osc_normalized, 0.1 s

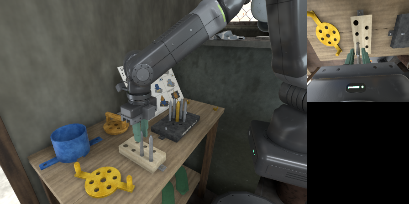R 533 241 114, 0 0 -100, -26 -97 0, 22. Camera 332 614 418, 36 -84 -41, -92 -39 0

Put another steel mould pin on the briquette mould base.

[0.000, 0.000, 0.000, 0.000, 0.000, 0.000, 1.00]
